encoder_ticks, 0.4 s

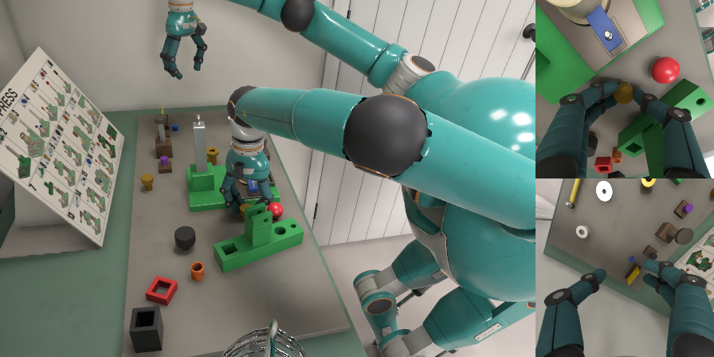R joints 133 73 -85 47 100 -107 -34, 613 -439 206, -1 0 -100, 78 63 -1, 51, tips 0 -35 145, 12 34 146, -12 34 146. L joints 145 31 -107 82 122 -69 36, 507 -59 52, 0 0 -100, -82 57 0, 19, tips 0 19 145, 12 -17 147, -12 -17 147. Torso joints 337. Base. Camera 603 552 599, -17 -78 -61, -98 18 5
3563,2880,1084,2588,3184,827,1656,51,0,-35,145,12,34,146,-12,34,146,3702,2399,826,2986,3433,1260,2454,19,0,19,145,12,-17,147,-12,-17,147,337,0,0,2048

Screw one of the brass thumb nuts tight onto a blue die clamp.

3563,2881,1084,2589,3184,826,1656,51,0,-35,145,12,34,146,-12,34,146,3717,2401,837,2976,3445,1238,2472,4,0,6,141,12,-8,144,-12,-6,144,337,0,0,2048
